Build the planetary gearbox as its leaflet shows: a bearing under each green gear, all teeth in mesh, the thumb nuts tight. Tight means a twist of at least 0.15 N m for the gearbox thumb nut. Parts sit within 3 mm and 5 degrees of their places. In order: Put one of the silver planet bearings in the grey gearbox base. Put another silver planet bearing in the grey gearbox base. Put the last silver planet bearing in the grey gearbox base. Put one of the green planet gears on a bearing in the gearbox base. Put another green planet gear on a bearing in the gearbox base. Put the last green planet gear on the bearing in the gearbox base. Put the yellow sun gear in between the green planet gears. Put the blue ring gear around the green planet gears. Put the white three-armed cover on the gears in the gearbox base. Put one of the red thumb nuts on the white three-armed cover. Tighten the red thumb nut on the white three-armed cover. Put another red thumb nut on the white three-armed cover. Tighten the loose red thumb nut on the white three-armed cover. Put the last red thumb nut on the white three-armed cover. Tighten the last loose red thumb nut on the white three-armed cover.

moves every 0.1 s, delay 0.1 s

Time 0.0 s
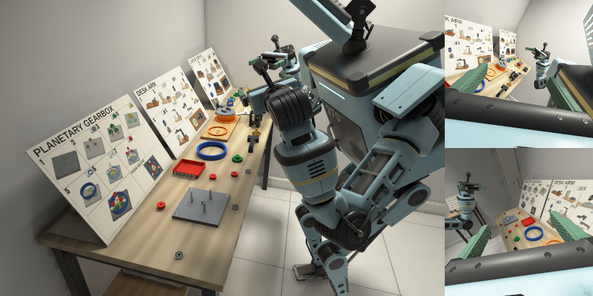C530 R537567548439507421421502561110e607631584 L523553430486507599594470515110e567617366

hold
R500498500 L500497500e502496496
R501492500e500493500 L501491500e505488490
R501485500500500501500e500486500 L501484500500500501500e507478486
R501479500e499481501 L501478500e508472486
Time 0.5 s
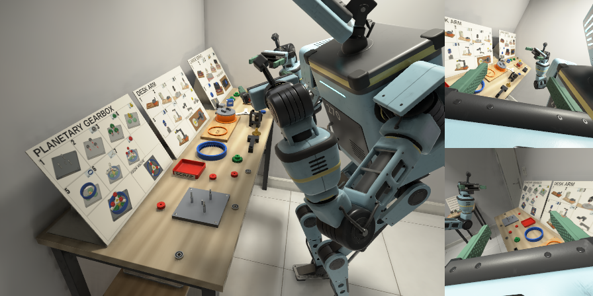C530 R537564548439507421421502561110e607630584 L524551430486507599594470515110e568615364

R501473500e497476504 L501473500e506467488
R501472500500500500500e497474505 L501472500e506466490
R500475500500500501500e499477501 L501474500500500501500e507469493
R500478500e501479498 L501477500e508472495
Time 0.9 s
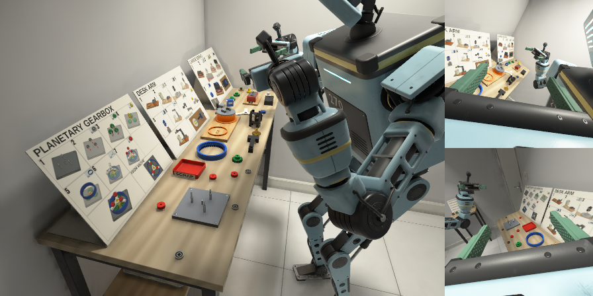C530 R538553548439506421421501561110e606620586 L524539430487507599594471515110e571601359

R501479500e501479498 L501478500e509472497
R501479500e502479498 L501479500e509473497
R501477501e501478499 L501478500e510471497
R501477501e501478499 L500478500e511470498
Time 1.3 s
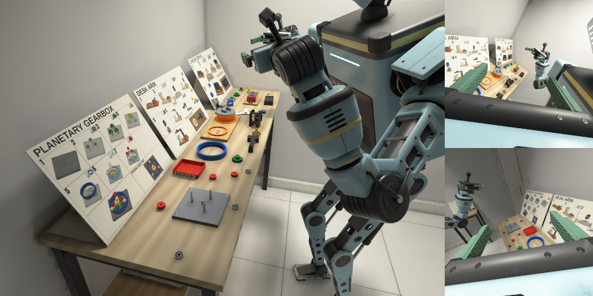C530 R538543548439505421421501561110e606611586 L525529430487507599595472515110e574589357

R500479500500500500500e503478498 L500479500e512470499
R500480499e504478499 L500480500e513470499
R500482500e505479500 L499483499e514471499
R498487500500500499500e506481499 L497489499e515474501
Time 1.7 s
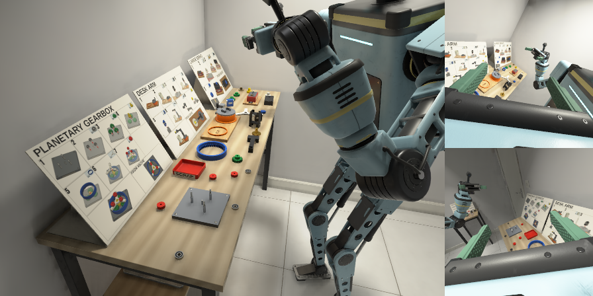C530 R538534548439505421421501561110e607601585 L525520430487507599595472515110e579576357

R497495500501500498500e507486499 L496497499500499498500e514482501
R497501499501500498500e506493501 L496503500e508492499
R498503500 L497505500
L499501500
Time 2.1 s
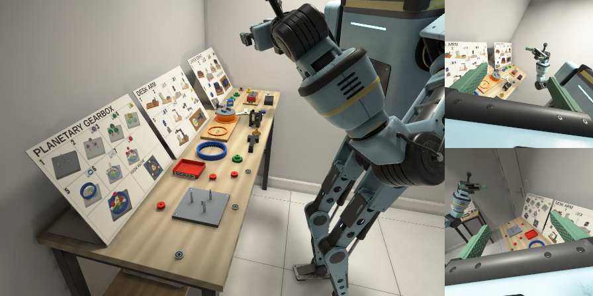C530 R537533548439507421421502561110e610595585 L523519430486507599594469515110e584568357

R501497500 L501495500500500501500
hold
L501498500 B500499498
B501496489
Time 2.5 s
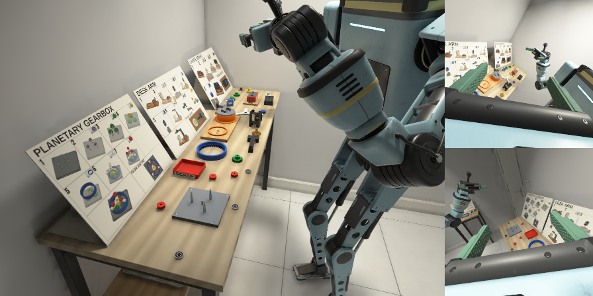C530 R537532548439507421421502561110e610595585 L523519430486507599594470515110e584568357

B501490474
B502484457
B502479444
B502476435
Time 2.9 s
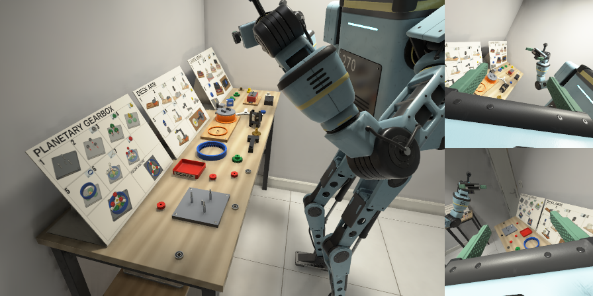C530 R543532560432507427427502568110e617595590 L518519444495507600595470506110e575568364

B502474431
B503474431
B503476436
B502479445
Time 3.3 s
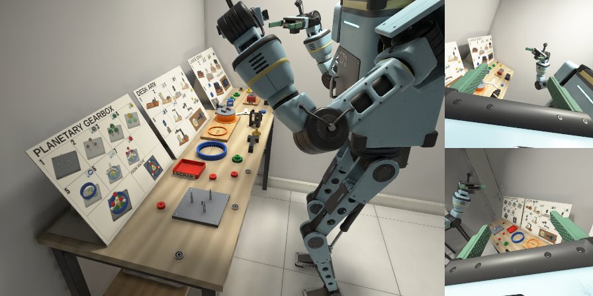C530 R560532586419507442442502582110e638595600 L513519478516507598594470487110e552568387

B501484457
B501490472
B501496488
hold
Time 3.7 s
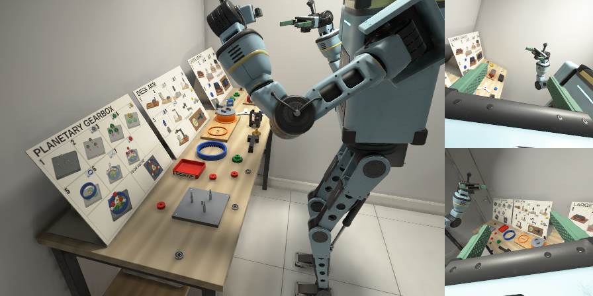C530 R573532600413507452452502588110e654595604 L513519497527507596592470476110e540568405

hold
hold
hold
hold
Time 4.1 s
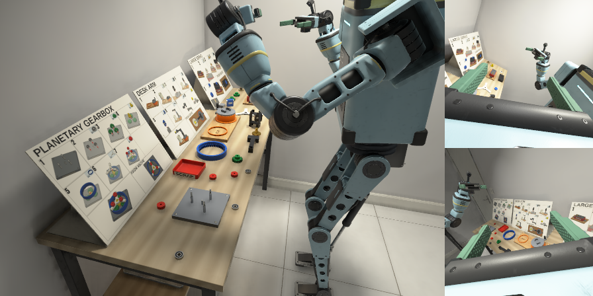C530 R572532599413507452452502588110e654595604 L513519496527507596592470477110e539568405

hold
hold
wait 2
R495507504500502498500 L498505495499497499500
R488515509500505495492 L495511488497494498495
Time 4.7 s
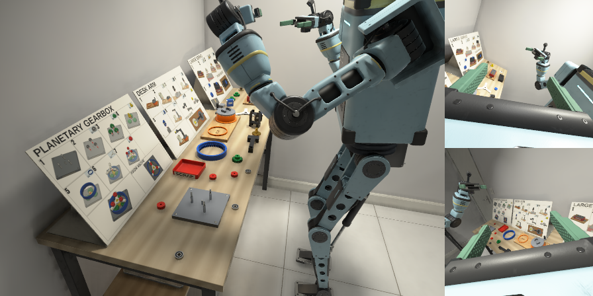C530 R572532599413507452452502588110e654595605 L513519496527507596592470477110e539568405

R481524513500507492500 L491517478495490497500
R475531518500510490492 L489522471494487496494
R471537522500512488500 L487526467493485495500
R470540523500513487494 L486528466492484494497
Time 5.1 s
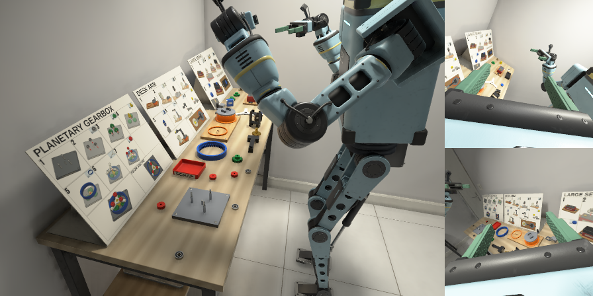C530 R564542604410516461461507592094e656595605 L509526488513512598593465492101e546570394

R469541524501513487500 L486528465492484494500
R469541524501513487493 L486529465492484495496
R470540524500513487500 L486529465491484495500
R470540524500513487494 L487528464492484494496
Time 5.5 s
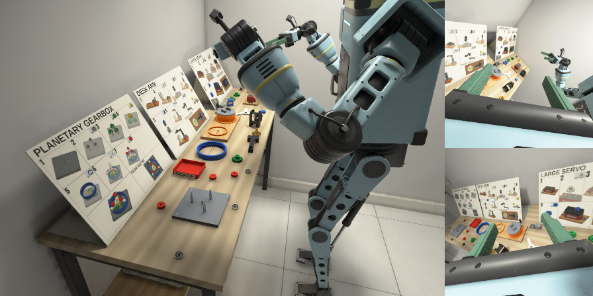C530 R551559614409534478481512597081e655593607 L503538473491523597589457518094e558568378

R470540525500513487500 L487528464492484494500e528488473
R470540524500513487493e476497508 L486529464492484495496e527487476
R471540524501513487500e472498506 L486529464492484495500e526484477
R471540524501513486494 L487529463492483494496e524482480
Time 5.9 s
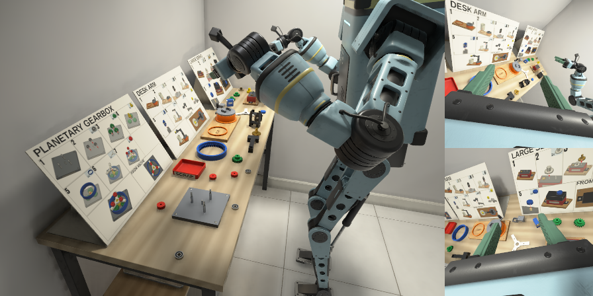C530 R538577624414551494501514599068e648591611 L498550457471535589577454543086e570563366

R471539524500513487500 L487528462491483494500e522483483
R471539524500513487493 L487529462491484495496e519484486
R471540523501513487500 L487530463492484495500e516488489
R471538523501513487494 L487529463492483494496e514492492
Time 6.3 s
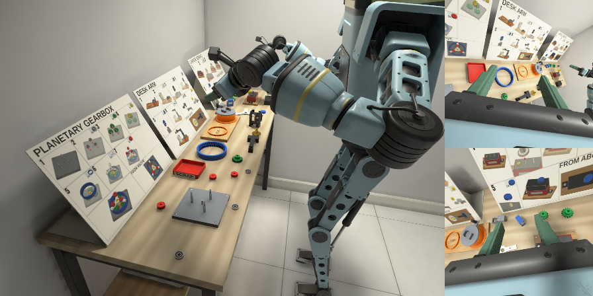C530 R526594634426567509522511597055e634590612 L492563441454548575560455566078e580556359

R472538523500513487500 L488528462492483494500e511496495
R472536522501513487495 L488527461492484495496e510497496
R476541518500511488500e463487499 L489531461492484494500
R480535514501509491500e472482505 L488527461492484495496
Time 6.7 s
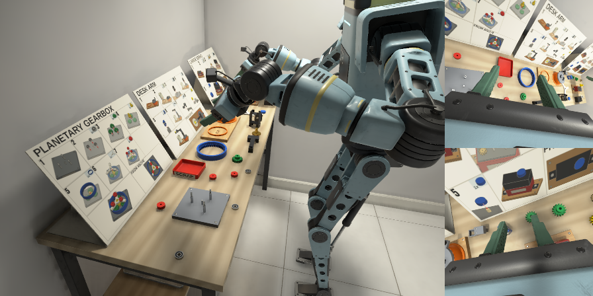C530 R514611644444580522541504591044e616588610 L487575424443560556538459583070e585554356

R490530510501506495500e485489503 L489528461491483494500
R496521505 L490527462491483495496
R499511501 L490528461492484495500
L490529461492484494496
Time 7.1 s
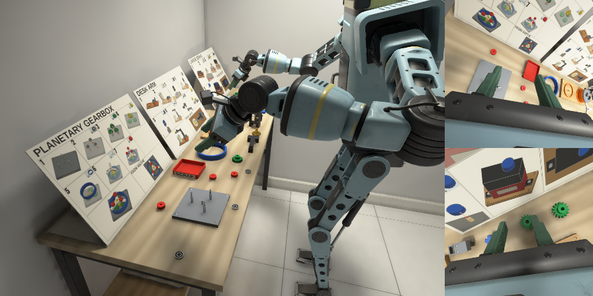C530 R509624648453584527549500587044e608583610 L482587408437570533513467594062e586552356

L490527460492483494500
L491527460492483495496
L491527461492484495500
L491527461491484495496
